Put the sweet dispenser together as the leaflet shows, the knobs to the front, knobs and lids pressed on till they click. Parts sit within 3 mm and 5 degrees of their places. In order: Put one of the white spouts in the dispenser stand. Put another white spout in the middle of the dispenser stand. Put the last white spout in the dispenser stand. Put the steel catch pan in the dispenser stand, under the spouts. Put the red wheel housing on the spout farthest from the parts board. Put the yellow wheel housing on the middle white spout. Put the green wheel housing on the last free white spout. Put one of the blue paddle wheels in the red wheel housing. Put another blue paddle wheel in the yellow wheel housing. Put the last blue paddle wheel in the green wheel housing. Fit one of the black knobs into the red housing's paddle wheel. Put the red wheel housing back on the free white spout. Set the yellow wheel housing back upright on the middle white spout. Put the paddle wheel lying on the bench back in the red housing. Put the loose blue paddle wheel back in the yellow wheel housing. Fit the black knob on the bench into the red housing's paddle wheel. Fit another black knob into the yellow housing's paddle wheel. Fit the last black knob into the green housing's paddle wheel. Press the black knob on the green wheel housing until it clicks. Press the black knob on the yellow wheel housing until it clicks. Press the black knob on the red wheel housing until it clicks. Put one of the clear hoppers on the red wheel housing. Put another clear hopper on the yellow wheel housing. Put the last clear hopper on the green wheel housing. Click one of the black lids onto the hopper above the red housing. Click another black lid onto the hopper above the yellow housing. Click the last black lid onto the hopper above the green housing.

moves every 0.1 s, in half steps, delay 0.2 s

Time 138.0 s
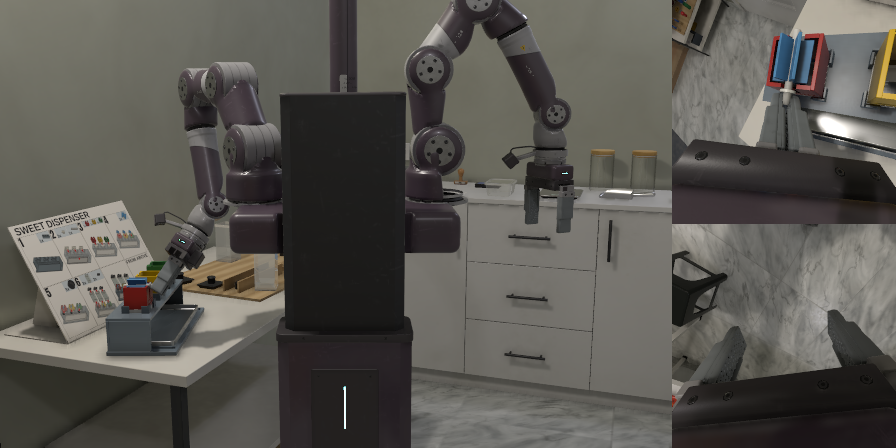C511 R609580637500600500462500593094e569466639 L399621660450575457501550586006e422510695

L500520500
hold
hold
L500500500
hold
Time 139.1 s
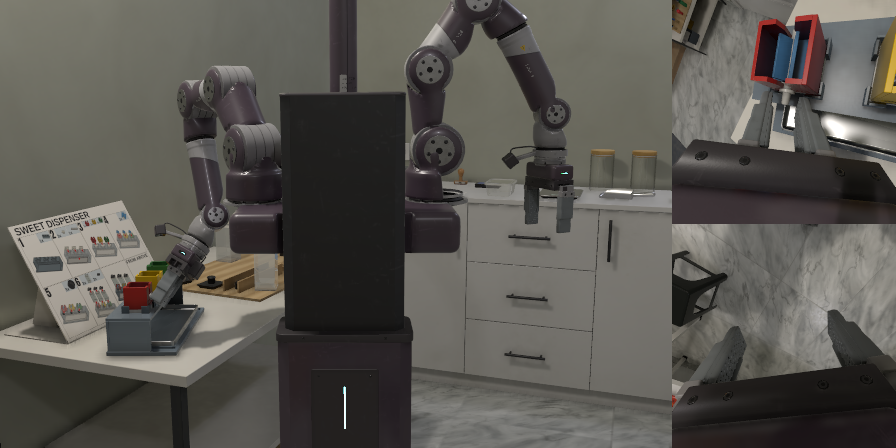C511 R609580637500600500462500593094e569466639 L399625660450575457501550587027e422513696

L517426530503488497500
L521422549506478497503
L526428563509470495500
L528440569510466493500
L528452569513464493500
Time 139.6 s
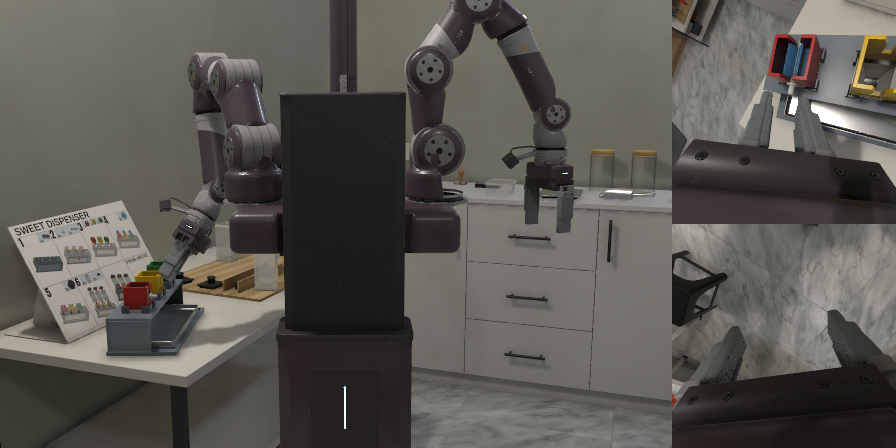C511 R609580637500600500462500593094e569466639 L404609668455577455493547588030e431492695

L529462566516464494500
L527466565517464492500
L526468563517466492500
L526472560520466492500
L523476560521466494500
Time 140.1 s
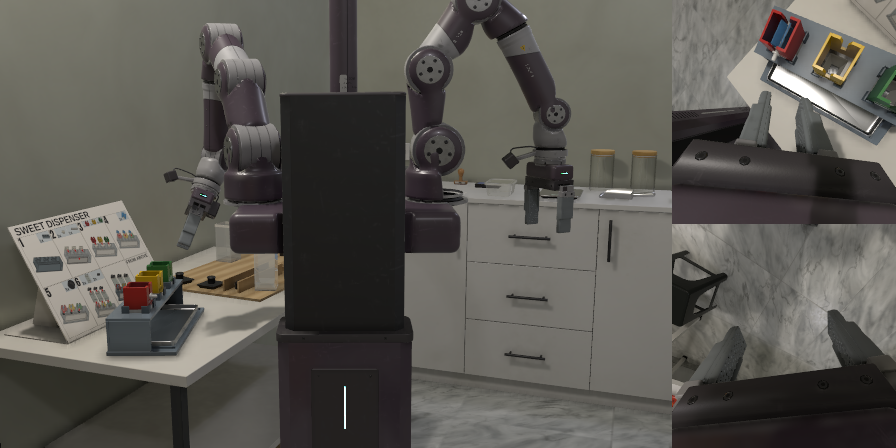C511 R609580637500600500462500593094e569466639 L412597686474585455467536587030e436481691

L522478559521468494500
L522478559521468494500
L522480559524468494500
L520482557524468494500
L519482556524470494500
